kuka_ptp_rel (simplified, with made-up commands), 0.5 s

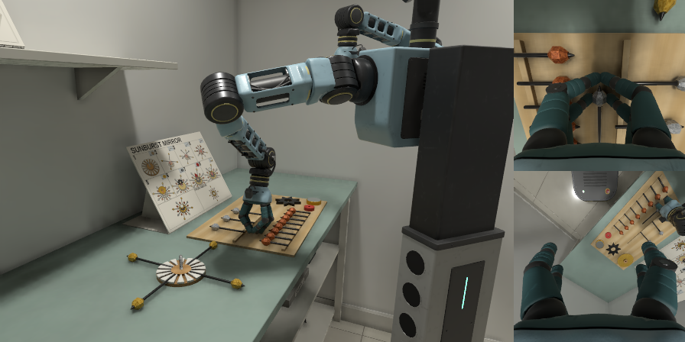R joints 114 10 -77 99 116 -102 5, 322 40 443, 0 0 -100, 0 100 0, 112, tips 19 -66 131, 19 66 131, -19 66 131, -19 -66 131. L joints 60 80 -106 120 -119 70 97, 265 369 30, -19 17 -97, 67 74 0, 0, tips 19 7 128, 19 -5 127, -19 -16 131, -19 17 131. Torso joints 763. Base. Camera -693 732 464, 91 -35 -24, -36 -93 1

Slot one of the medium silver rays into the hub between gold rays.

R: PTP_REL {A1 0.02, A2 -0.02, A3 0.01, A4 0.04, A5 0.02, A6 0.01, A7 0.06}
L: PTP_REL {A1 2.48, A2 8.79, A3 2.81, A4 6.04, A5 3.28, A6 3.40, A7 -2.93}
L: GRIP(5.5)
L: SET_thumb({thumb_x 0.0, thumb_y 8.2, thumb_z 3.8})
L: SET_index({index_x 0.0, index_y -11.7, index_z 5.9})
L: SET_middle({middle_x 0.0, middle_y -11.0, middle_z 5.5})
L: SET_ring({ring_x 0.0, ring_y 11.7, ring_z 6.5})
